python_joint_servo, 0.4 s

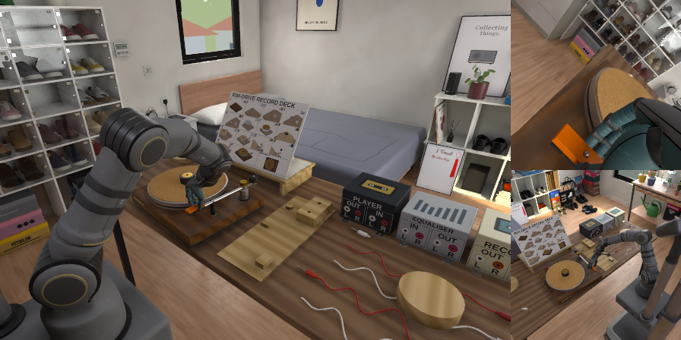R joints 27 30 40 104 25 48 -95, 453 152 898, 0 1 -100, 5 100 1, 15, tips 12 26 104, 17 54 105, 3 54 105. Torso joints 501. Base. Camera -28 -527 1417, 67 60 -44, 66 -75 -2
arm.servo_j([0.478, 0.516, 0.703, 1.812, 0.439, 0.840, -1.665])
arm.gripper.move(0.015)
arm.move_thumb(0.012, 0.026, 0.104)
arm.move_index(0.017, 0.054, 0.105)
arm.move_middle(0.003, 0.054, 0.105)
torso.move(0.501)
base.move(0.000, 0.000, 0.000)

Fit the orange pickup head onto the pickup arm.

arm.servo_j([0.478, 0.515, 0.702, 1.810, 0.437, 0.844, -1.664])
arm.gripper.move(0.018)
arm.move_thumb(0.012, 0.024, 0.104)
arm.move_index(0.018, 0.056, 0.105)
arm.move_middle(0.003, 0.056, 0.105)
